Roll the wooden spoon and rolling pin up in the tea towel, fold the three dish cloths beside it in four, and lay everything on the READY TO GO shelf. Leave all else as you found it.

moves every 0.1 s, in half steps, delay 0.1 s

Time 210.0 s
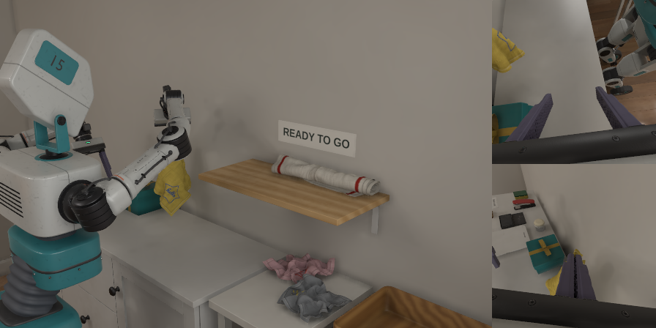C517 R426615729483567573597500522002e447590608 L359656713538585463429500429085e273621699

hold
hold
hold
hold
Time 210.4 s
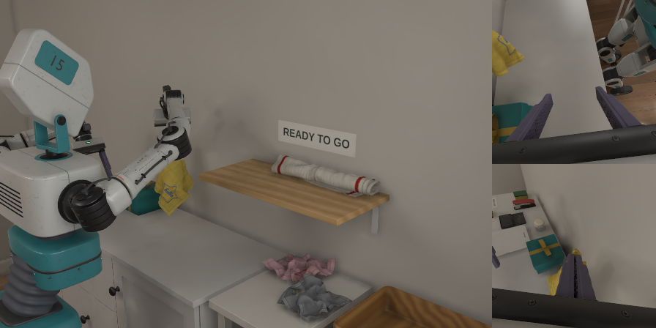C517 R426615729483567573597500522002e447590608 L359656713538585463429500429085e273621699

hold
hold
hold
hold
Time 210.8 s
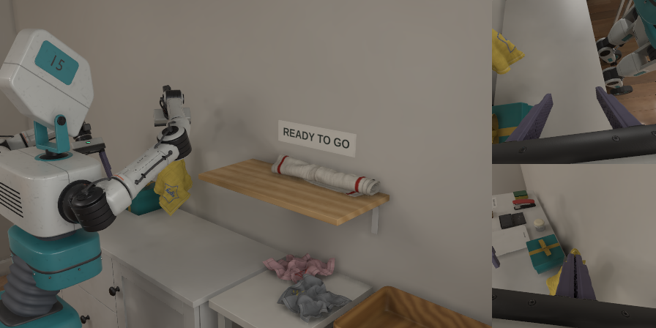C517 R426615729483567573597500522002e447590608 L359656713538585463429500429085e273621699

hold
hold
hold
hold
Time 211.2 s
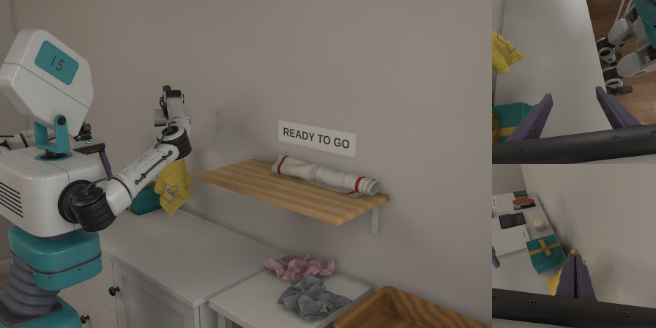C517 R426615729483567573597500522002e447590608 L359656713538585463429500429085e273621699

hold
hold
hold
hold
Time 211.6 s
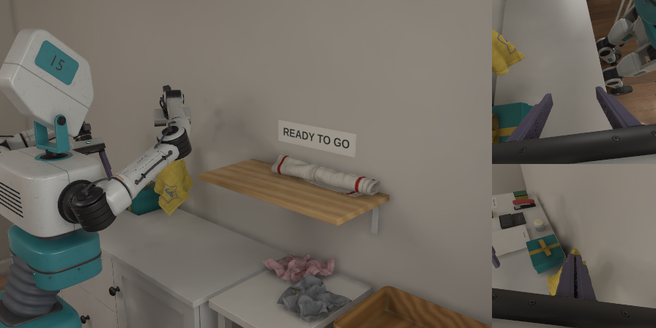C517 R426615729483567573597500522002e447590608 L359656713538585463429500429085e273621699

hold
hold
hold
hold
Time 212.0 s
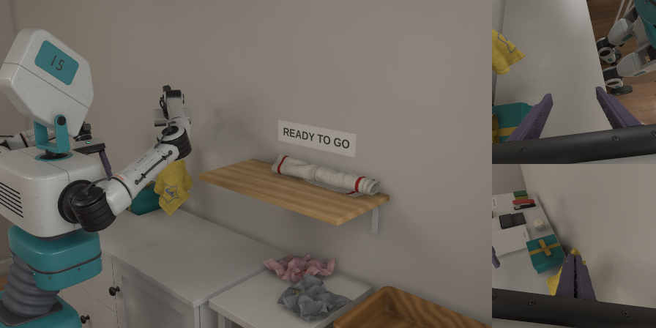C517 R426615729483567573597500522002e447590608 L359656713538585463429500429085e273621699

hold
hold
hold
R499508495
